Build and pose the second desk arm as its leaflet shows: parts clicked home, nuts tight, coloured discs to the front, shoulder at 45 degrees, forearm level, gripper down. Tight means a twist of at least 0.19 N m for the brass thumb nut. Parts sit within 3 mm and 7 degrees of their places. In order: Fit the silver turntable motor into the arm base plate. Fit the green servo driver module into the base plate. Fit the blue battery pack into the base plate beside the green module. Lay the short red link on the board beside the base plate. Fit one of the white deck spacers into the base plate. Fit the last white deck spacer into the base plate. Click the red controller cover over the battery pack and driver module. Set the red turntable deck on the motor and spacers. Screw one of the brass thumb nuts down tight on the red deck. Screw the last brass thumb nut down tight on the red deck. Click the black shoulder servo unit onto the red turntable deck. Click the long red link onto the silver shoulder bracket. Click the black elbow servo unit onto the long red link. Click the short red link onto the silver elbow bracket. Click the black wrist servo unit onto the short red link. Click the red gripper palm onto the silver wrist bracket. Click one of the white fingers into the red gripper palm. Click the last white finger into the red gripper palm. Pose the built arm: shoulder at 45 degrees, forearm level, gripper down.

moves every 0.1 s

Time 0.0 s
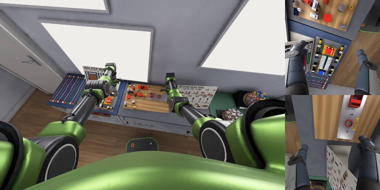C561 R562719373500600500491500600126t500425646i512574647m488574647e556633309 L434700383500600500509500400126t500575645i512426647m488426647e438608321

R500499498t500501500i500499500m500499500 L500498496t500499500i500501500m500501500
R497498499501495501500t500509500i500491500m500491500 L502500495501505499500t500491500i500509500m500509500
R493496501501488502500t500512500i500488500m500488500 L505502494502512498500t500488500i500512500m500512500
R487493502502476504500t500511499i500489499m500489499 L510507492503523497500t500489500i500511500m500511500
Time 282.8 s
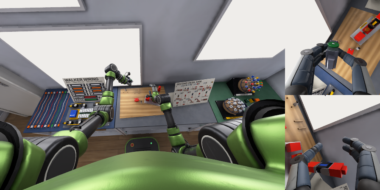C560 R517682371470533590512408538052t500465646i512534646m488534647e556653243 L470680394534583544554521418008t500514644i512489646m488489646e442636296

R473525505515454463500 L559457504480473507500
R473525505515453463500 L565462494480475507500
R473524505515453463500 L569468486481478507500
R473524505514453464500 L571472481482480507500
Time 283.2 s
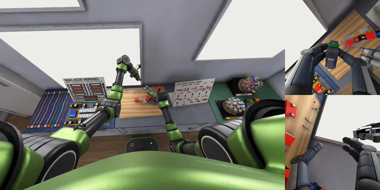C561 R507690373441537572459410513052t500465646i512534646m488534647e554653249 L490669393516593532573510433008t500514644i512489646m488489646e452630302

R474524504514452464500 L572475476483481507500
R474524505513452464500 L572477473484481506500
R475524505513451463500 L572478470486480506500
R474523504513450463500 L572478468487480505500
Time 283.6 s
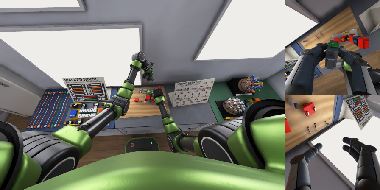C561 R498698374428555543431434470052t500465646i512534646m488534647e551653260 L513662385504598517586505449008t500514644i512489646m488488646e465625305

R474523504513450464500 L571477466488479505500
R475522504513450464500 L568477467489478505500
R475522504512449464500 L556478472491479505500
R476522503512449463500 L542482478493481504500
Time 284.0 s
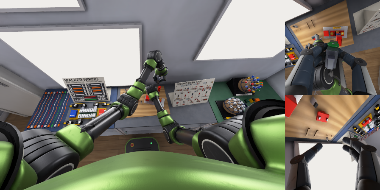C561 R490707375440579514442468425052t500465646i512534646m488534647e545650272 L534655375495600505595506470008t500514644i512489646m488488646e477620304

R476522503511448463500 L524491486495487502500
R477522502511448463500 L511500493
R478523502511448464500 L503504496499497500500
R481524501510449465500
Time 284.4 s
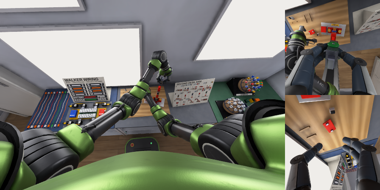C561 R484715375473596498487494401052t500465646i512534646m488534647e538646282 L538655373494600501597506478008t500514644i512489646m488488646e481618304

R485523500508456470500 L499501498
R490522500506465476500
R495519499504478485500
R498515499 Lt500473485i500527485
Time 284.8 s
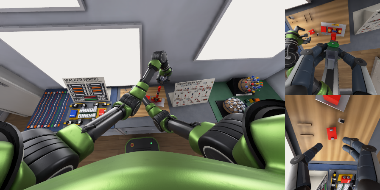C561 R482722375499600499523499403052t500465646i512534646m488534647e531643288 L538655372494600501597506478008t500514644i512489646m488489646e481619304

R499509499
hold
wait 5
L499499498
hold
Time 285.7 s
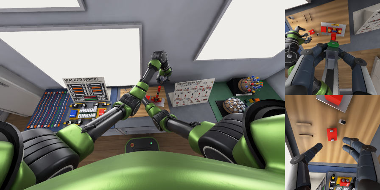C561 R482724375500600500525500403052t500465646i512534646m488534647e530642288 L538655372494600501597506478008t500514644i512489646m488489646e481619304

hold
hold
R500501498 L499501499
R500508498e499508502 L499508499e501507502
R500517499e499516502 L499517499e501515502
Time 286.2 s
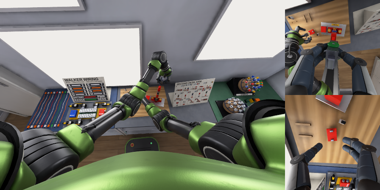C561 R482724375500600500525500403052t500465646i512534646m488534647e530641288 L538655372494600501597506478008t500514644i512489646m488489646e481618304

R500526499e498523503 L499525498e500523502
R499529500e498525504 L500528499e500525501
R499527499e499526503 L500527499e501526502
R499520499e500525501 L500520499e501522502
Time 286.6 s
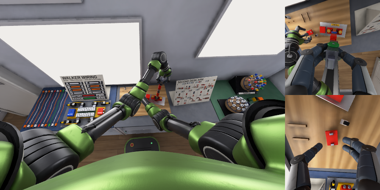C561 R482725375500600500525500403052t500465646i512534646m488534647e530641289 L538656372494600501597507478008t500514644i512489646m488489646e481618303

hold
hold
R500500499
L499500498
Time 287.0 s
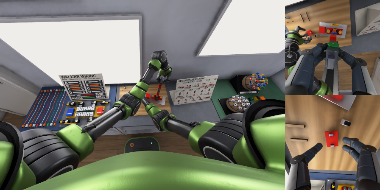C561 R481724375500600500525500403052t500465646i512534646m488534647e530642288 L538654372494600501597506478008t500514644i512489646m488489646e481619304

hold
hold
R500504500 L499501500500500501500t500473486i500527484m500527485
R500509501 L498502500500499502500
R500517501 L498502501501499502500
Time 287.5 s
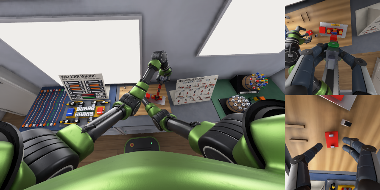C561 R482725376500600500525500403052t500465646i512534646m488534647e530642289 L538655373493600501597507478008t500514644i512489646m488489646e481619304

R499522501 L498502501501499502500
R499522500 L498503501
R499518499 L499504500
R499512499 L499504499
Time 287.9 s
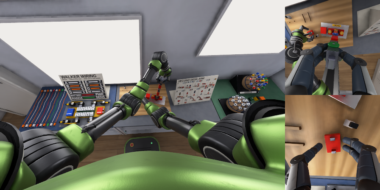C561 R481732376500600500525499403052t500465646i512534646m488534647e527639293 L538656373491600502597509479008t500514644i512489646m488489646e482618304

R500508498 L499504498
L499504498
R500501499
L499502499
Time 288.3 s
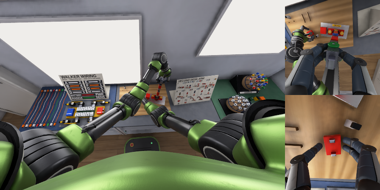C561 R481734376500600500525500403052t500465646i512534646m488534647e527638294 L538658373491600502597509479008t500514644i512489646m488489646e481619303

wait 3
L500499498
hold
hold
R500499498501501500500t500505500i500495500m500495500 L499502498
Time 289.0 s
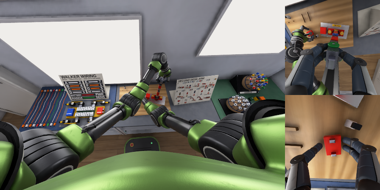C561 R481734376500600500525500403052t500465646i512534646m488534647e526638294 L538658373491600502597509479008t500514644i512489646m488489646e481619303

L499505498
Rt500505500m500495500 L499508499
R499498499t500506500i500495500m500495500 L499510499
Rt500506500i500495500m500495500 L499510499
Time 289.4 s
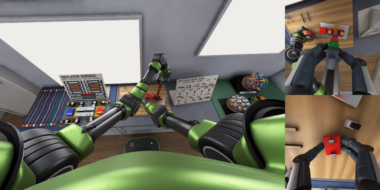C561 R481734376500600501524500403039t500472646i512528646m488528647e527639293 L538660374491600502597509479008t500514644i512489646m488489646e481619303

Rt500506500i500495500m500495500 L498512498
Rt500502499i500499500m500499500
Rt500514495i500490497m500490497 L499510499
Rt500527488i500480493m500480493 L499506498t500471483i500525488m500525488
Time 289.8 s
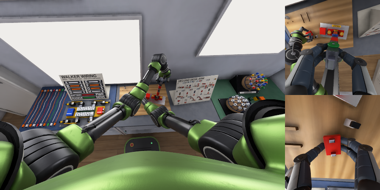C560 R481734377500600501524501403035t500475645i512527646m488527647e527639294 L538660374492600502597509479008t500514644i512489646m488489646e481619304

Rt500534483i500473490m500472489 L499501498
Rt500532484 L499498498
Rt500531485i500472490m500472489 L499496498
hold
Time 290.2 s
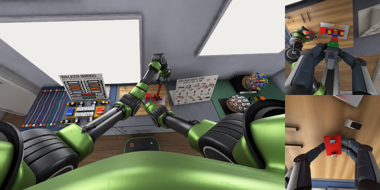C561 R481734376500600500524500403033t500476644i512527646m488527647e526639293 L537660373491600502597509479008t500513643i512488646m488488646e481619303

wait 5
R500498499 Li500526486m500526486
hold
hold
hold
R499494498 L499498499t500485493i500514494m500514494
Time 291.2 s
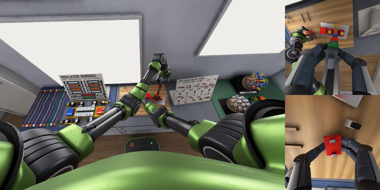C561 R481734376500600500524500403033t500476644i512527646m488527647e527639293 L537660373491600502597509479008t500513643i512488646m488488646e481619303

R500488498501501500500 L499499499t500501500i500501500m500501500
R503479496502502501500 L499500499t500501500i500499500m500499500
R509471493502503502500 L499499498t500502500i500497500m500497500
R520464487503504503500 L500494498500500501500t500502500i500496500m500496500
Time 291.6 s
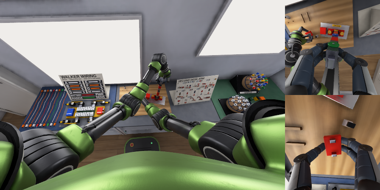C561 R482729375499600502523502403033t500476644i512527646m488527647e530642288 L538659373491600502597509479013t500516644i512487647m488486647e481619303

R532460481504505503500 L501486498t500508500i500489499m500490499
R542458475504507503500 L502475498t500511501i500489500m500490500
R549457471504509502500 L503467499501501500500t500508501i500492500
R554457468503510501500t500530487i500472489m500471489 L502463502503506499500t500503501
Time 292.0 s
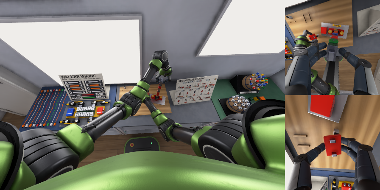C561 R494716369496600507516507401033t500476644i512527646m488527647e541650273 L538653373490600502597510479033t500526645i512476647m488477647e482617304

R557458466502511501500 L500463507507513498500
R559458465501513501500 L496471517515525498500
R559457465500514500500 L491482525523536499500
R560456466499516499500 L486491529530543501500
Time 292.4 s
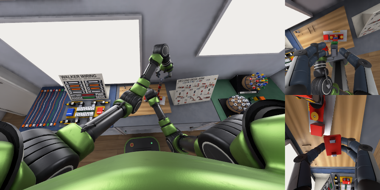C561 R512702359495599510502510400033t500476644i512526646m488526647e551653257 L537644379494598518590513459034t500526645i512475647m488476647e482615306

R561455468497518499500 L483497529533547503500
R562454472494520499500 L481502524533548505500
R562453476490521499500 L480506519533548507500
R563451483486521499500 L480512512531548510500
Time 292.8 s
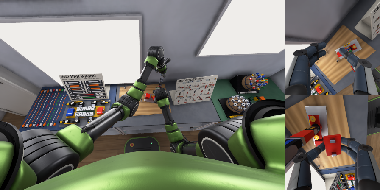C560 R532687350497600505482505402033t500476644i512526646m488526647e554653249 L532643388509585551558537428034t500526645i512475647m488475647e478622303

R562452489483520499500 L479517506530548512500
R554458497482517500500 L479521499527549514500
R544465504482513500500 L479524494525549515500
R531475508485509499500 L479527489523549516500
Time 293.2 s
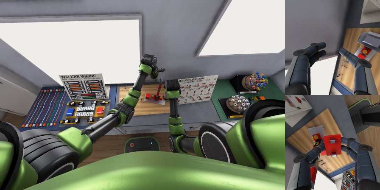C560 R551674348496599488463487408033t500476644i512526646m488526647e553653260 L526649390530569566510566426034t500526645i512475647m488475647e471631295

R520483508488505499500 L478530485521549517500
R510491505 L477531482520549518500
R504495502496501500500 L476531480519550519500
L476532479518550520500
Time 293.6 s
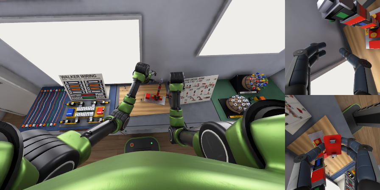C561 R556670350496597478459478412033t500476644i512526646m488526647e553651269 L520659385552563558460578452034t500526645i512475647m488475647e464639287

L476534479517550521500
R500499500500500499500 L476535480516550522500
L476537481516551523500
L476538482515552523500
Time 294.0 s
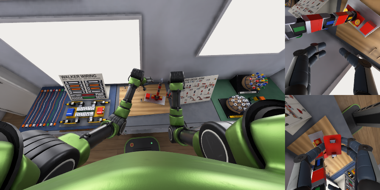C560 R556670350496597477459478412033t500476644i512526646m488526647e553651270 L513670379564568536428569498034t500526645i512475647m488475647e459643281

R499500499500500500500 L476539483515552524500
L477540484514552524500
L478541485514552525500
L479543487513552526500
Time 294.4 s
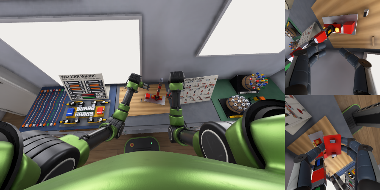C561 R556670350496597477459478412033t500476644i512526646m488526647e553651270 L506684373558581512427545552034t500526645i512475647m488475647e457645278

L480545488513553526500
L482547490513553527500
L484549492513552528500
L486553493513551528500
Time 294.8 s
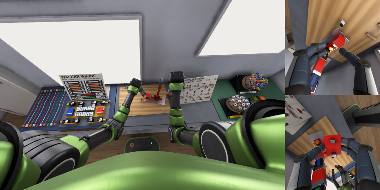C561 R556670350496597477459478412033t500476644i512526646m488526647e553651270 L499699370533594496461518590034t500526645i512475647m488475647e456646275

L488555494512550527500
L492552495510543523500
L494546497508533518500
L497534498506520511500
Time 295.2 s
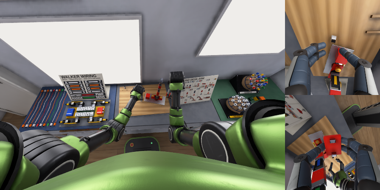C560 R556670350496597477459478412033t500476644i512526646m488526647e553651270 L496716369504600497507503600034t500526645i512475647m488475647e458646274

L498523498
L499512499
Rt500529488i500471488m500471488
hold
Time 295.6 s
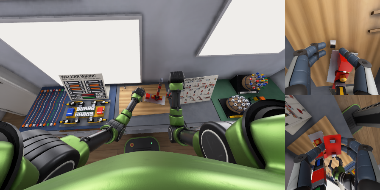C561 R556670350496597477459478412033t500476644i512526646m488526646e553651270 L495722369499600500516500599034t500526645i512475647m488475647e458646274

hold
hold
hold
hold
R497490502502499500500
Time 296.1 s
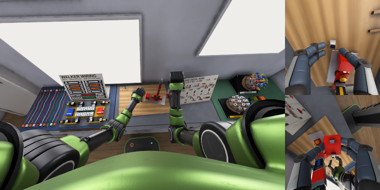C560 R556670350496597477459478412033t500475645i512526646m488526646e553651270 L495722369500600500516500599034t500526645i512475647m488475647e458646274

R494481506505498500500
R489467514509496500500
R485457520511495500500
R481449527512493500500
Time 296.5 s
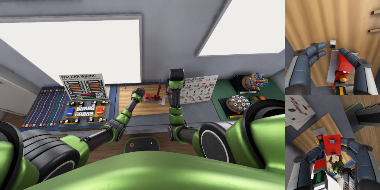C560 R553662354497599485462485409033t500475645i512526646m488526646e552650274 L495722369500600500516500599034t500526645i512475647m488475647e458646274

R477445533512492500500
R471446537511491499500
R467450539508490499500
R468464535504491499500
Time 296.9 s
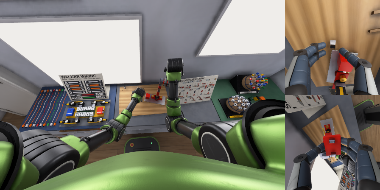C561 R545645366498600496471496405033t500475645i512526646m488526646e549646287 L495723369499600500516500599034t500526645i512475647m488475647e458646274

R473479528500492499500
R482494517
R490503508
R496505502
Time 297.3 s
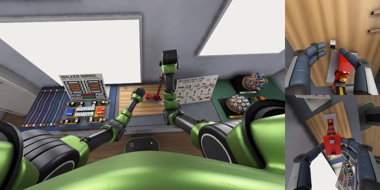C561 R538641373500600496477496403033t500475645i512526646m488526646e546642295 L495723368500600500516500599034t500526645i512475647m488475647e458646274

hold
hold
hold
L499500499
hold
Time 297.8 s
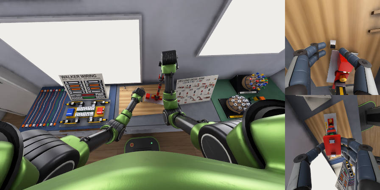C561 R538642374499600496477496403033t500475645i512526646m488526646e546642295 L495723368500600500516500599034t500526645i512475647m488475647e458646274

hold
R500500498500499500500 L500505499t500498500i500502500m500502500
R499502498501499500500 L500511500500501500500t500492498i500507498m500507498
R499503499501499499500 L500520500t500497499i500503499m500503499
R499504499501499499500 L500526500t500501500i500500501m500499500
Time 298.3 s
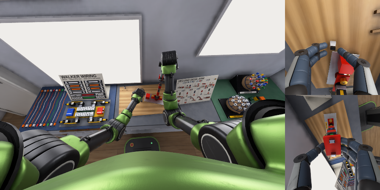C561 R538642374499600497478497402033t500475645i512526646m488526646e546642294 L495726369499600500516500599025t500521644i512479645m488480646e459645275

R499504499 L500527500t500503501i500498501
R499504499 L500523499t500502501m500498501
R499504499 L500516499
R499504499 L500509499
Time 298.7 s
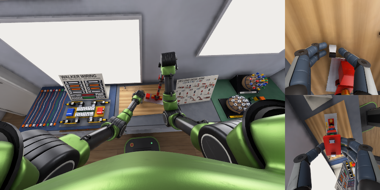C561 R538644374500600497479497402033t500475645i512526646m488526646e546643293 L495734369499600500516501599030t500524645i512478647m488477647e460644279

R500503499 L500505499
R500503499 L499502499
hold
hold
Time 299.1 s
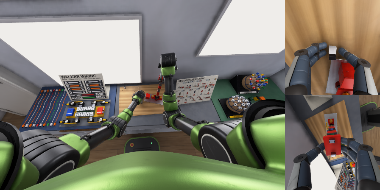C561 R538645374500600497479497402033t500475645i512526646m488526646e546643292 L495735369500600500516500599030t500524645i512478647m488477647e460643279

hold
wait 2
L500499499500499499500t500496500i500505500m500505500
L500498500500498499500
Lt500496500i500505500m500505500
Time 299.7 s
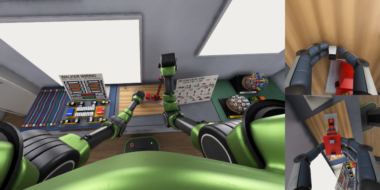C561 R538645374500600497479497402033t500475645i512526646m488526646e546643292 L495735369500600500515500599023t500521645i512481647m488481647e460643279

Lt500496500i500505500m500505500
Lt500496500i500505500m500505500
Lt500496500i500505500m500505500
Lt500501500i500505500m500503500
Lt500497499i500502499m500502499
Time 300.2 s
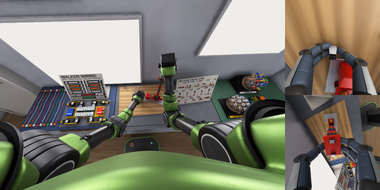C561 R538645374500600497479497402033t500475645i512526646m488526646e546643292 L495735369500600500515500599016t500519646i512486647m488485647e460643279

Lt500494498i500503498m500504498
Lt500491497i500504498m500505498
hold
Li500505498m500506498
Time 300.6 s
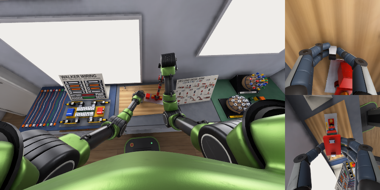C561 R538645374500600497479497402033t500475645i512526646m488526646e546643292 L495735369500600500515500599014t500517645i512486646m488485647e460643279

hold
Li500506498
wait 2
R499502498
R499505498
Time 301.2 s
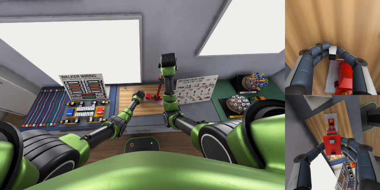C561 R538645374500600497479497402033t500475645i512526646m488526646e546643292 L495735369500600500515500599014t500517645i512486646m488485647e460643279

R499508498
R500510499
R500511498
R500512498
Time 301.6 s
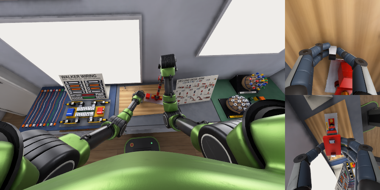C560 R538647374500600498479498402033t500475645i512525645m488525646e546644292 L495735369500600500515500599014t500517645i512486646m488485647e460643280

R500512499 L500500500
R500511499t500533484i500475492m500474491
R500506499
R500501499
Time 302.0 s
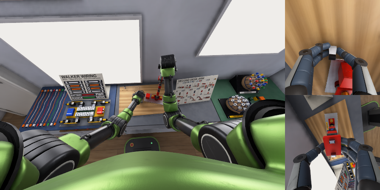C560 R538647375500600498479498402033t500476644i512526645m488526646e546644292 L495735370500600500515500599014t500517645i512486646m488485647e461643281

R500498499
R500497499
R500496498
hold
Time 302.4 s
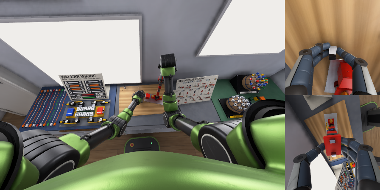C561 R538647374500600497479497402033t500476644i512526646m488526646e546644291 L495735369500600500515500599014t500517645i512486646m488485647e460643279

hold
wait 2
R499496499
R499495499500500501500
R499497499
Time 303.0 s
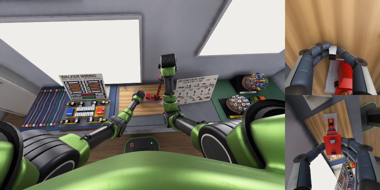C561 R538646373500600497479497402033t500476644i512526646m488526646e546644291 L495735369500600500515500599014t500517645i512486646m488485647e460643279

R499500498
R499504498
R499508498
R499511498
